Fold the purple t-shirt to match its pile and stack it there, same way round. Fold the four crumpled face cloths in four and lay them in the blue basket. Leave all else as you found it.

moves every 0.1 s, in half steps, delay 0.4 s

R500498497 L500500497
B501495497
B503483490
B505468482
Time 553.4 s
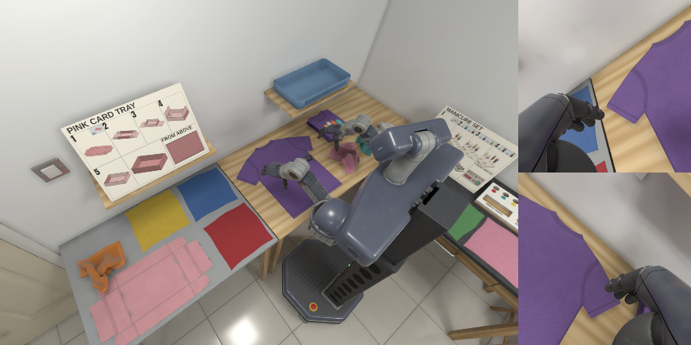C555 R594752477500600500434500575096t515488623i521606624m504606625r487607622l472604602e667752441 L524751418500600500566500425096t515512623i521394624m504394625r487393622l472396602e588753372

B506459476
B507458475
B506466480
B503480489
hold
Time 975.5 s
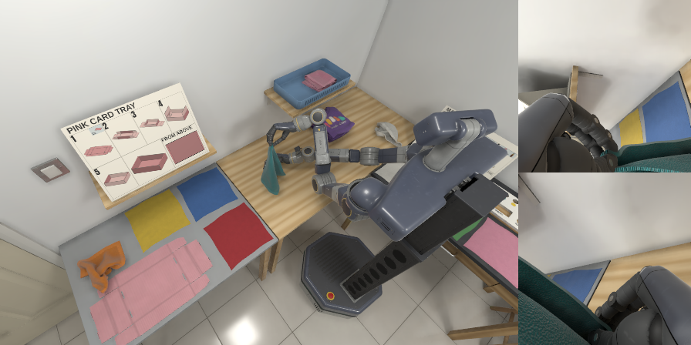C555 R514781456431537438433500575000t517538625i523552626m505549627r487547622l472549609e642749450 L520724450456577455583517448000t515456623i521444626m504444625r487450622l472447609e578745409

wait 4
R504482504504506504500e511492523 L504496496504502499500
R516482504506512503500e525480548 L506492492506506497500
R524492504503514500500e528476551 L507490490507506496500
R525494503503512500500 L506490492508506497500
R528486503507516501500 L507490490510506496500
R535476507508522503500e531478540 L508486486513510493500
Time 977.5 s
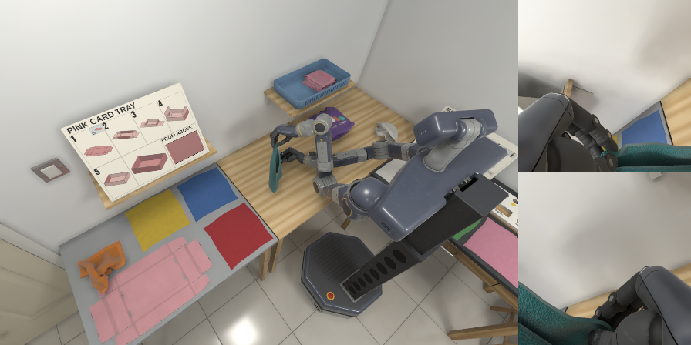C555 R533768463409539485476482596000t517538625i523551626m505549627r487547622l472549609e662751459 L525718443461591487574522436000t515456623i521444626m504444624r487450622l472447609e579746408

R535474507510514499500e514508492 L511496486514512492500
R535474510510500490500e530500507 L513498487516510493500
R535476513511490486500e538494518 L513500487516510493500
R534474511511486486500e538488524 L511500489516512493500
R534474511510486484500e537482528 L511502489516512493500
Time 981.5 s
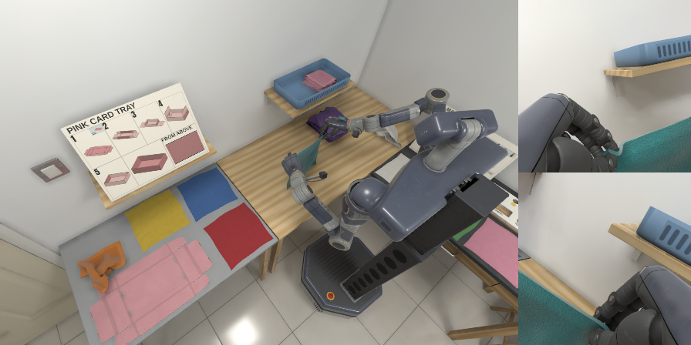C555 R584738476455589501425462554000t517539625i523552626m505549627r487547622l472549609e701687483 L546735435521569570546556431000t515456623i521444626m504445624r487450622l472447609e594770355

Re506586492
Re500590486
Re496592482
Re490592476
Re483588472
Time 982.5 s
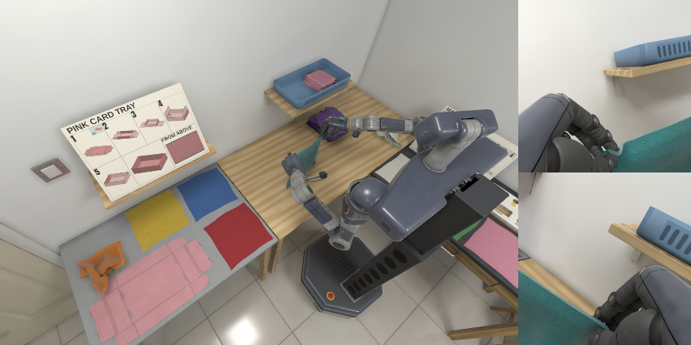C555 R584738476455589501425462554000t517539625i523552626m505549627r487547622l472549609e700729475 L546735435520569570546556431000t515456623i521444626m504445624r487450622l472447609e594770355

Re458562452
Re459552453
Re473530470
hold
hold
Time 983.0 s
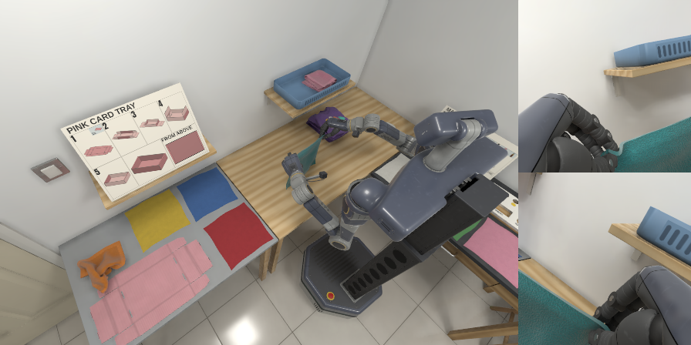C555 R584738476455589501425462554000t517539625i523552626m505549627r487547622l472549609e690749463 L546735435521569570546556431000t515456623i521444626m504445624r487450622l472447609e594770356

hold
R501498499
hold
L501500499
R496506504496500496500 L497506503496500496500
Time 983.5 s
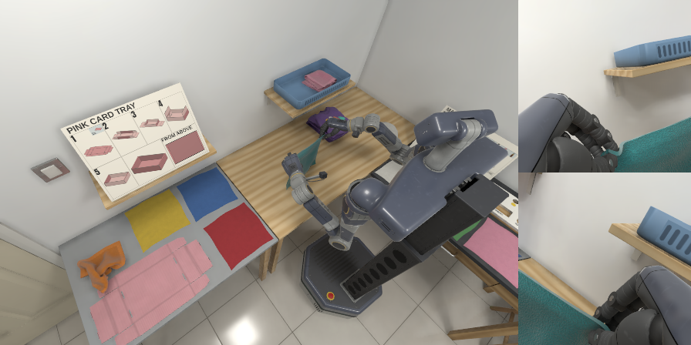C555 R584738476455589501425462554000t517539625i523552626m505549627r487547622l472549609e687752459 L546735435521569570546556431000t515456623i521444626m504445624r487450622l472447609e594770355

R489514508493500490500 L492514508490500493500
R486518511492500489500 L486518511489500492500e500494571
R486518511490500487500 L486518511487502490500e499490569
R487518510490500487500 L486518511487502490500e494488559
R487518510493500487500 L486518511489500492500e491490551
R484518513494500492500 L484520513489500492500e490490547
R480520517497500494500 L482520516489500492500
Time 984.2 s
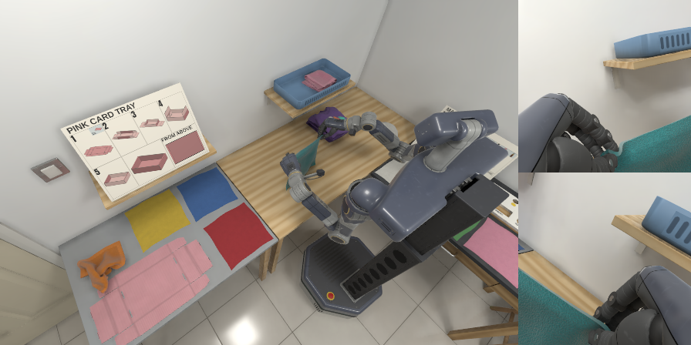C555 R581741478462592496423470556000t517539625i523552626m505549627r487547622l472549609e684749463 L544739437525572565549548427000t515456623i521444626m504445624r487450622l472447609e594768368

R479524518499500496500 L479522518487500493500
R477524517497500497500 L477524520489500494500
R479524518497500497500 L477524520490500493500
R479524518 L479524518489500492500
R479524518499500496500 L479522518487500493500
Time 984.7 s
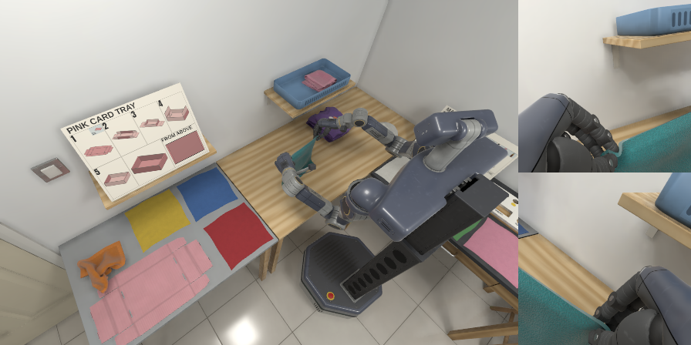C555 R576748483471595490420481558000t517539625i523552626m505549627r487547622l472549609e679746467 L539745442532577555552534422000t515456623i521444626m504445624r487450622l472447609e591765380

R479524518 L479522518489500494500
R479526518 L479526518493500496500i499510496
R480528517 L479530518
R482530516 L477532517
R480530517501502501500 L477532517499500499500
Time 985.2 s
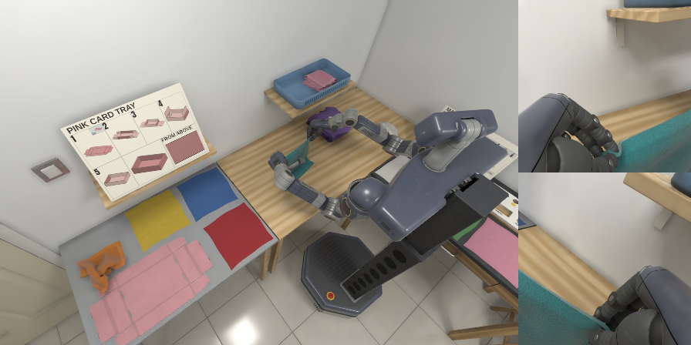C555 R571754488474596488420485558000t517539625i523552626m505549627r487547622l472549609e675744468 L534751446537580547554523419000t515456623i521444626m504445624r487450622l472447609e587762388

R480530517 L480530517
R479530518501500504500 L479530518499500501500
R479530518 L479532518499500501500
R480530517 L480530517499500499500
R480528517501500501500 L480530517499500499500
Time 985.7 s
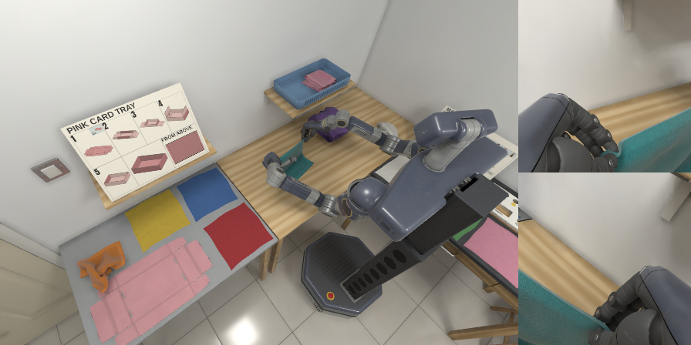C555 R564764494473596488420485558000t517539625i523552626m505549627r487547622l472549609e671745467 L527761452540580545554519418000t515456623i521444626m504445624r487450622l472447609e585761390

R480526517e484492504 L480530517
R489518511e492492506 L487518510
R497506503501500501500 L497506503
L501498499
hold
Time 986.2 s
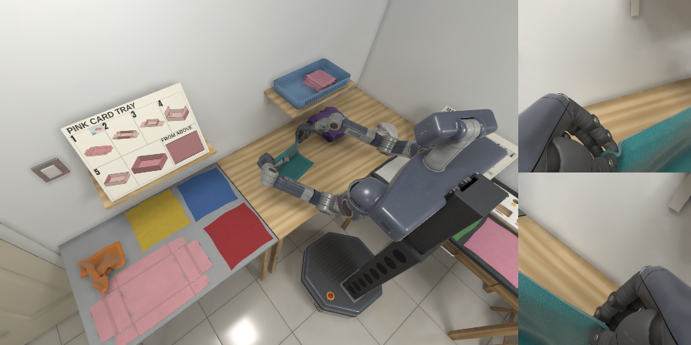C555 R558772499472595489420483558000t517539625i523552626m505549627r487547622l472549609e667744467 L521770458540581543553517417000t515456623i521444626m504445624r487450622l472447609e582759392

hold
hold
hold
L501498501
hold
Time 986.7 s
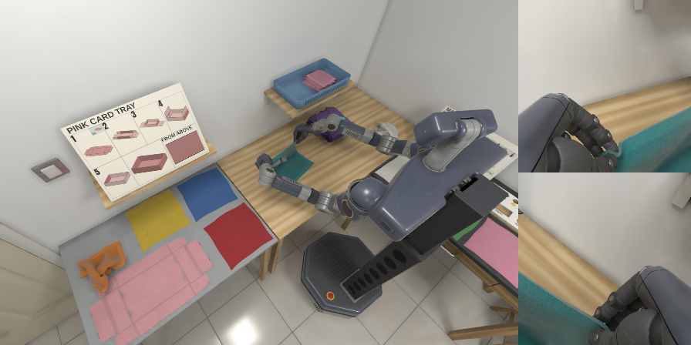C555 R558773500471595489420482558000t517539625i523552626m505549627r487547622l472549609e667744467 L520771458540581543554518417000t515456623i521444626m504445624r487450622l472447609e581759392

hold
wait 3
R506504494504502504500 L506504494501504504500
R510508490507502507500 L508508492503506508500e507504496
R511510489508502508500 L510510490503508511500
R511510492510502510500 L510508490504508513500
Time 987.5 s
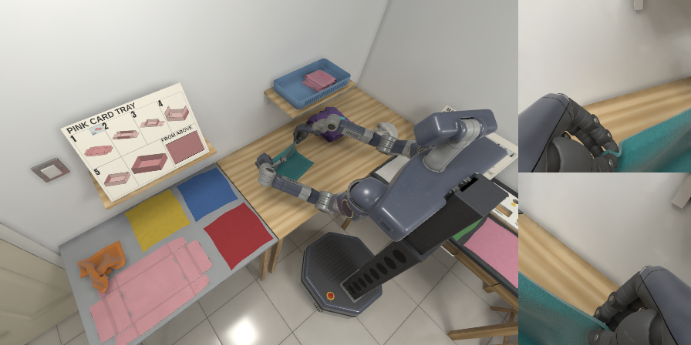C555 R558773500471595489420482558000t517539625i523552626m505549627r487547622l472549609e667744467 L520771459540581543554518417000t515456623i521444626m504445624r487450622l472447609e581759392

R510512490508500508500 L510510490506506511500
R511512489508500508500 L511512489504506510500
R516512484510500510500 L516514484506506511500
R523514480510498510500 L521516479510506513500
R525516477510498510500 L527516476511506514500
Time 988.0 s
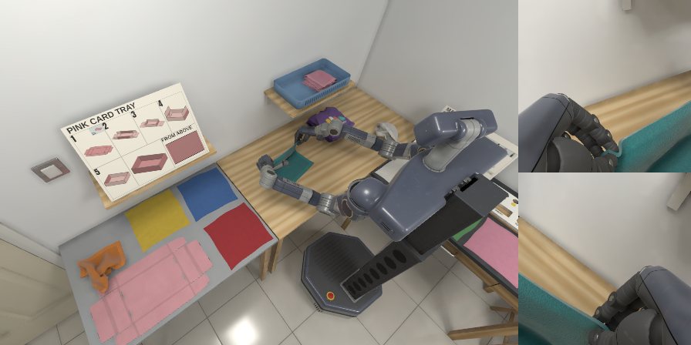C555 R560776498464593496423473557000t517539625i523552626m505549627r487547622l472549609e672751461 L522773457535583543547525415000t515456623i521444626m504445624r487450622l472447609e584761389

R524516476510498510500 L527516476511506514500
R523516477510498510500 L525518477511506514500
R523516480510498510500 L524518476511506514500
R523520480510498510500 L523520477511506514500
R520520480510498510500 L523524480511506514500
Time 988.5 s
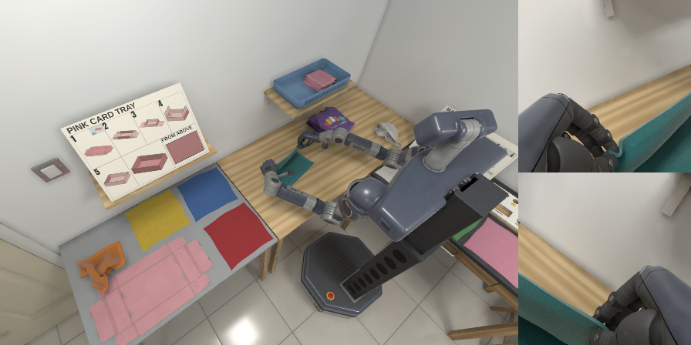C555 R564780494456590504425461554000t517539625i523552626m505549627r487547622l472549609e680759450 L527778452528583548538536415000t515456623i521444626m504445624r487450622l472447609e590766377

R518522482508498508500 L523526480511504514500
R518522482508498508500e524506470 L521526479511504514500
R518522482510498510500e527504476 L521524479511504514500
R520520483510500510500e527502482 L521524482511504514500
R517520486508500508500e525498492 L520524483510504513500
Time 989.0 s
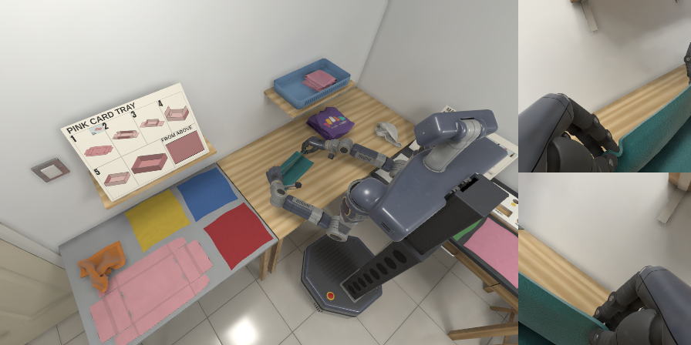C555 R570786488447584512429448548000t517539625i523552626m505549627r487547622l472549609e687765438 L533784446518581556527551418000t515456623i521444626m504445624r487450622l472447609e594770359

R513520487507498507500e523494503 L516524484507502510500
R511522489506498506500 L514526486507502507500
R514520489507498507500 L516526487508502508500
R514520489507498507500 L514524486508502508500
R513520487506498506500 L514520486507502507500
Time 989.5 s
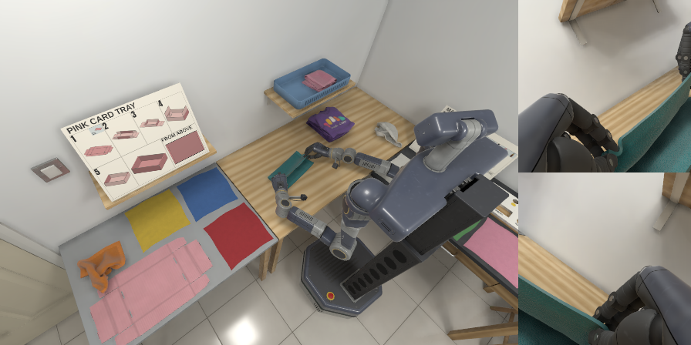C555 R574791485441578518433439543000t517539625i523552626m505549627r487547622l472549609e693765434 L538790442511577563518560422000t515456623i521444626m504445624r487450622l472447609e594769341

R508512492 L508514492503502506500
hold
L501500499
hold
hold
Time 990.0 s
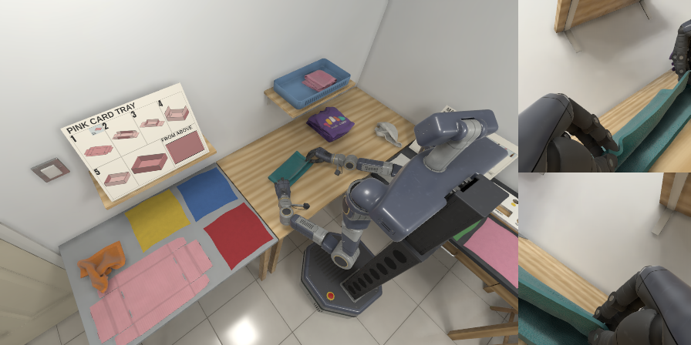C555 R577796482436574522436433538000t517539625i523552626m505549627r487547622l472549609e698763436 L541797439507573567512566426000t515456623i521444626m504445624r487450622l472447609e594767335

R501498499501500501500
R501500499 L500500497
R503504500 L501504496
R504508499 L501506496
R504508499 L501508493
Rt500519493i497490496m500494496r500501500l500501500 Lt501489496i499509497r500499500
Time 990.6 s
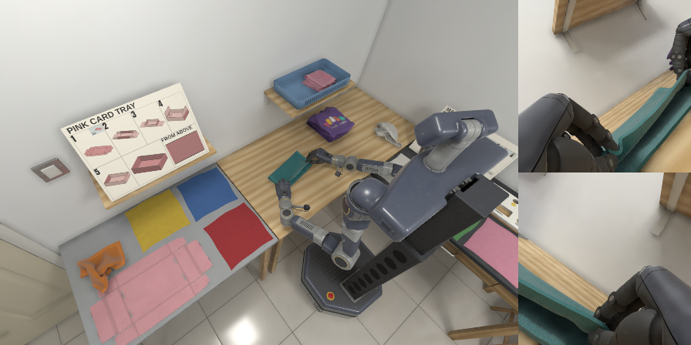C555 R577797482436573522436433538000t517539625i523552626m505549627r487547622l472549609e698763436 L541797439507574567512566426000t515456623i521444626m504445624r487450622l472447609e594767335

R500496500t499509496i498497498m499501497r500506500l499505500 L500498500t500497498i500504498m501500500r500495500l500496500
R499492501t499500498i499506500m499507498r501506499l500509500 L500492503t500510501i500495500m500494501r500489500l500491500
R496490501t499488500i500513500m500512500r500516500l500517501 L500488506t500516501i500490500m500490501r500485501l500487500
R497492500t499486500i500514499m500514499l500513500 Lt500517501i499490499m500489500r500490500
Ri500510499m500512500r500511500l500507500 Lt500510501i500493500m500494500r500494500l500493500
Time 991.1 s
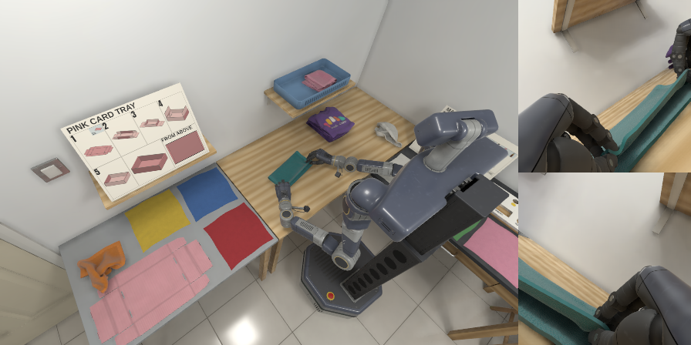C555 R577798482436573522436433538000t516540625i521553626m504550626r487548622l472550609e699762437 L541799438507574567512566426000t515457623i521444626m504444625r488449622l472447609e594767335

R506498497t500496500i500503500m500506500r500505500l501504499 L501498496t500503500i500498500r500498499
R513498493i500499500 L503498489m500501500l500498500
R518496487m500499500 L504498484i500501500
R520496486t500501500m500499500 L504498484t500499500
R520498486l500501500 L504496484
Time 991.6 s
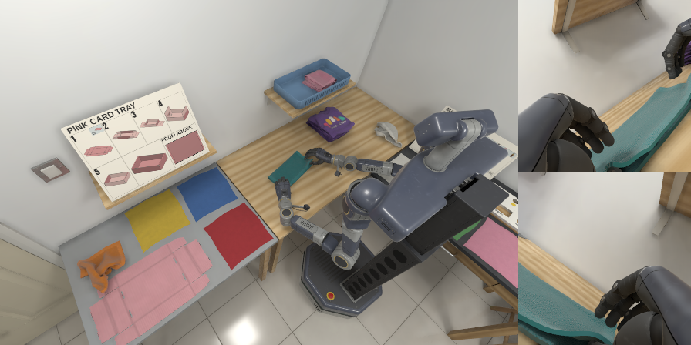C555 R577796483436573522436433538026t515526624i521567625m504566625r488565621l472566609e698762437 L541797439507574567512566426025t515473624i521433625m504433625r487434622l472433609e594767335

R518498487 L504496484e497494480
R520498489 L504498484
R520498489 L503500483
R520492489t500498500i500502500m500503500r500503500l500503500 L503492483t500503500i500498500m500497500r500497500l500497500
R517480489 L504480484
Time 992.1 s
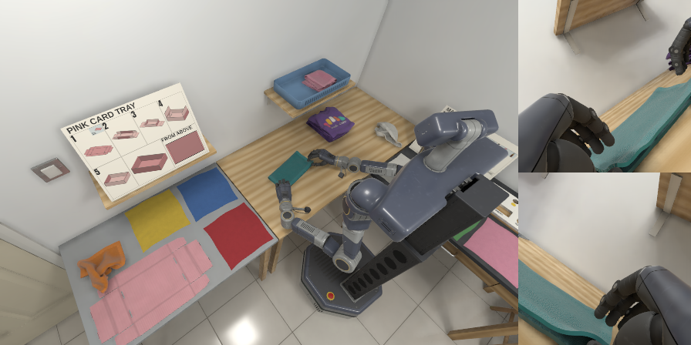C555 R582796479436573522436433538023t515528624i521566625m504566625r488566621l473568609e703762434 L542797435507574567512566426023t515472624i521434625m504434625r487434621l472432609e594766331

R516472490t500495500i500505500m500505500r500505500l500505500 L504472484t500505500i500495500m500495500r500495500l500495500
R513470490l500503500 L503468483
R510476493 L503476486
hold
L501498499
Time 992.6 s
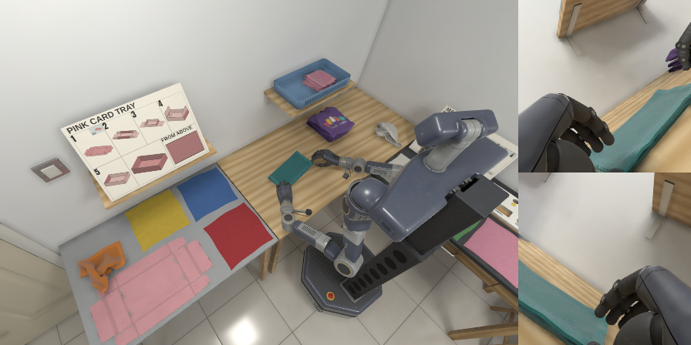C555 R586792477436573522437433538028t515525624i521568625m504569625r488569621l473571609e708761430 L542793431507574567512566426029t515475624i521432625m504431625r487431621l472429609e595764326

R501500499
hold
L501498499
hold
hold
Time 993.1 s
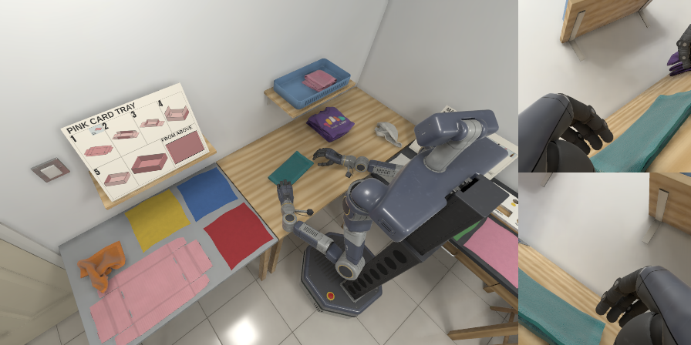C555 R587789476436573522436433538033t515523624i521571625m504571625r488571622l473573609e709761429 L542790429507574567512566426033t515477624i521429625m504429625r487429621l472427609e595763324

R501500501
hold
hold
hold
R514486508500498486500i500501500r500501500l500501500 L510492521492510503500
R530476518500496475500t500499500m500501500r500502500l500502500 L520484545483520506500t500501500m500499500r500499500l500499500
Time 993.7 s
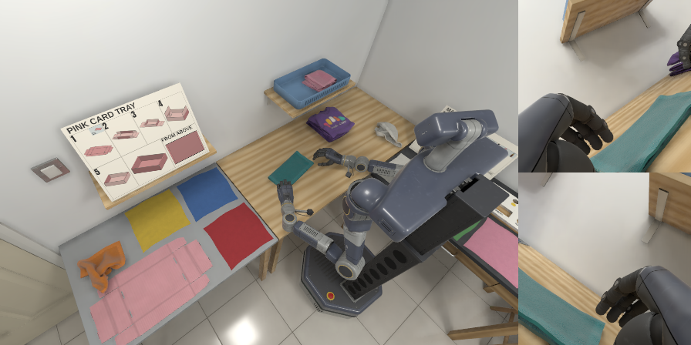C555 R588790476436573522436433538033t515523624i521571625m504571625r488571622l473573609e710761429 L542790429507574567512566426033t515477624i521429625m504429625r487429621l472427609e595763324

R538472524500494469500 L523480557480524506500
R537472523500494469500t500498500i500501500m500502500 L523482554479524504500i500499500
R534472523499494470500l500501500 L523482554477524506500
R534472523499494470500t500498500i500502500r500501500l500501500e504484541 L523484551477524506500t500501500
R535472521500494469500m500501500 L525486551477524506500
R535474521500494469500m500501500r500502500l500501500 L524484552477524506500m500499500r500499500l500499500
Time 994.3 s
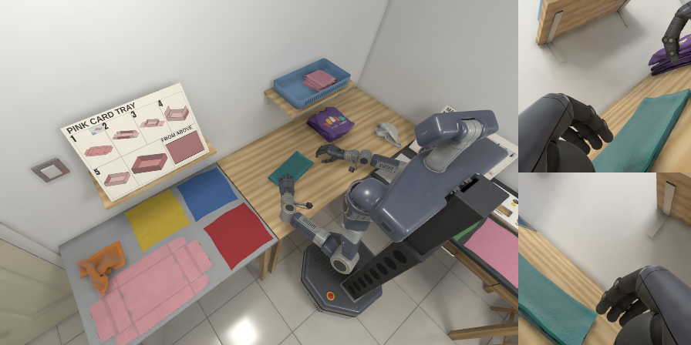C555 R594785480450584520424446535035t515522624i521572625m504572625r488573622l473575609e712759432 L546787438513581557498557418034t515478624i521429625m504428625r487428621l472426609e592768340

R534474523500494469500r500501500l500501500 L521482552477526506500
R533472521499494470500t500498500i500501500m500501500r500501500l500502500 L521484552479524507500t500501500i500499500m500499500r500499500e490466600
R533474521500494472500m500501500r500501500 L527496555480522511500l500499500
R535476521499496473500i500502500m500502500r500502500l500502500 L534510559482520516500t500502500i500498500m500499500r500499500l500498500
R542488523493500490500 L537518562482518516500
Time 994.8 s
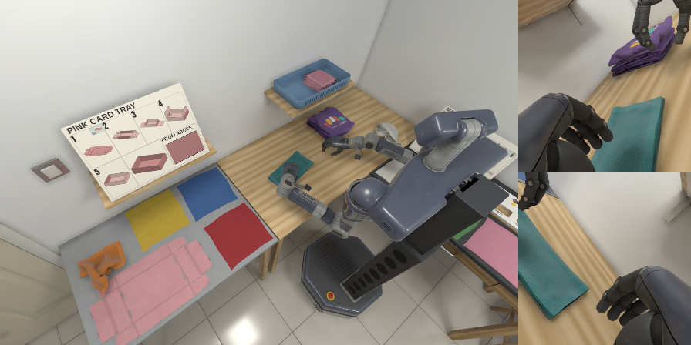C555 R605779487475595517410471531039t515520624i521574625m504574625r487575622l472576609e713751446 L553784453520592534476539411036t515479624i521428625m504428625r487427622l472425609e596766378

R548502523486504511500t501498500i500502500m500502500r500502500l500502500 L537518562484518516500m500498500r500498500
R552510524483506523500l500501500 L537518562484518516500i500499500r500499500
R554512525482506524500t500498500i500502500m500502500r500502500l500502500 L537518562483518517500t500502500i500499500r500498500l500499500
R552512527483506523500r500501500l500501500 L537518562483518517500i500499500m500499500r500499500
R547510524484506521500t500499500 L538518564484518516500i500498500m500499500r500499500l500498500
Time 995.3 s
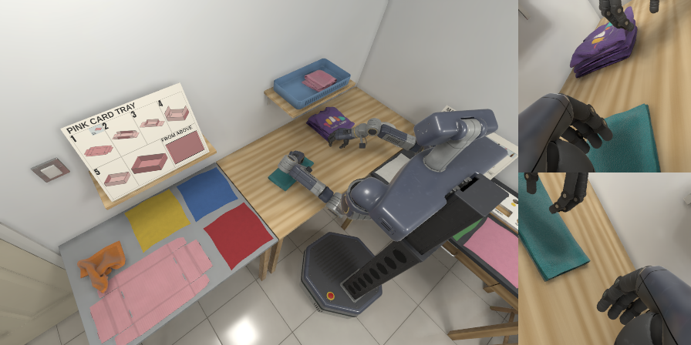C555 R616774493492599512405488529042t514518624i521576625m504576626r487576622l472578609e718743453 L561786468514598513455518413039t515480624i521426625m504426625r487426622l472423609e594759393

R527504513490504513500e510504482 L538518564484518516500i500499500r500499500
R508500500496502504500 L533518558486516514500
L520518534492510508500
R499498496 L507520507
L501522496
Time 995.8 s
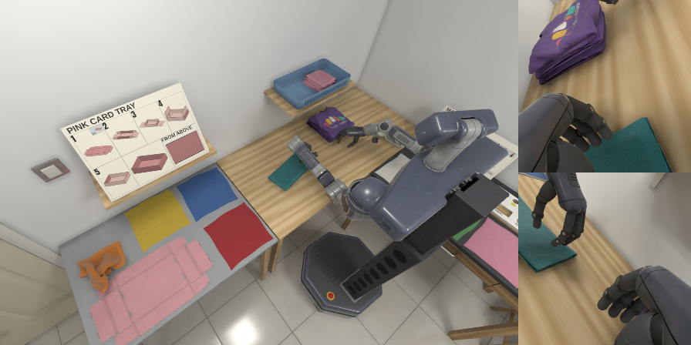C555 R629777500471596498411474537047t515516624i521578625m504578626r487578622l472580609e724746441 L571791486499600495439495421043t515482624i521424625m504424625r487424622l472422609e592748407

L500524494
L500524497
L501520499
L500510497
hold
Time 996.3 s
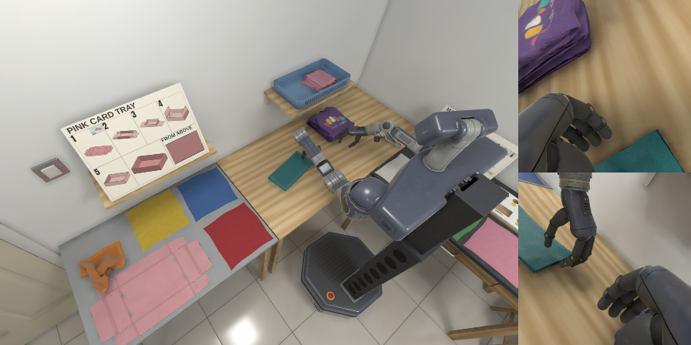C555 R629777500471596497411474538047t515516624i521578625m504578626r487578622l472580609e724746441 L575798492493599489434487426043t515482624i521424625m504424625r487423622l472421609e590745410

hold
hold
hold
hold
hold
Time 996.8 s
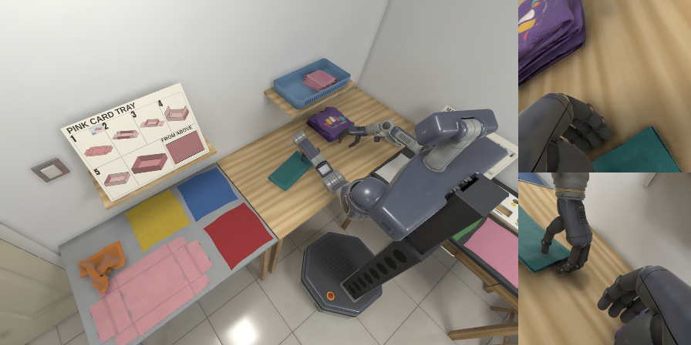C555 R629777500471596497411474538047t515516624i521578625m504578626r487578622l472580609e724746441 L575801492493599490435488425043t515482624i521424625m504424625r487423622l472421609e589745410

R497498497
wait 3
L497500494t500498500i500501500m500501500r500506500l501506500
L496502493499500501500t501493500i500504500m500502500
L496502493t501487498i500507499m500503499
L496502493497500503500t501488498i500507499m500504499r500503500l500503500
L496500493497500503500t501487497i500508499m500505499r500503500l500503500
L497500494497500503500t501489498i500507499m500505500r500504500l500504500
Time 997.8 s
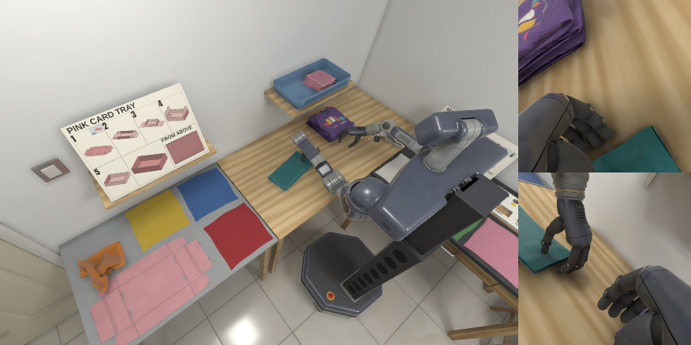C555 R629777500471596497411474538047t515516624i521578625m504578626r487578622l472580609e724746442 L574801492493599490435488425042t515481624i521424625m504425625r487426622l472424609e589745410

L497500494t501491498i500506499m500505500r500504500l500504500
L497498494t500493498i500505499m500505500r500504500l500504500
L497498494501500499500t500494498i499505499m500505499r500504500l500504500
L497496494504500496500t500495499r500504500l500504500
L496496493511500492500t500495499i500504499m500503499
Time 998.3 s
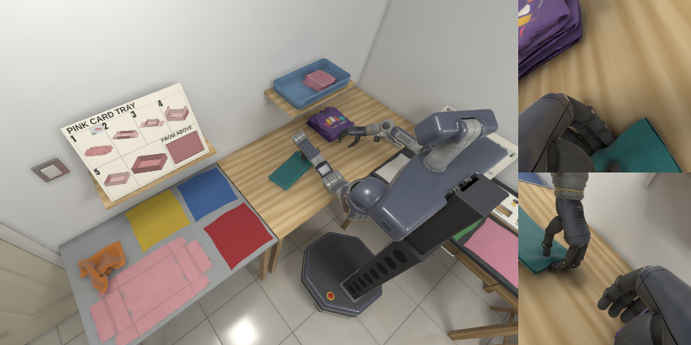C555 R629777500471596497411474538047t515516624i521578625m504578626r487578622l472580609e724746442 L573801490491599487435484426015t516464621i521436624m504432624r487433622l473431609e589745410

L494494492517500486500i500505499r500502500l500502500e506512489
L496494493520500483500t500495499m500503500r500502500l500502500
L497496494521500482500
L497496494513500487500m500503500r500502500l500502500
L499498496504500496500t500497499i500505499r500502500
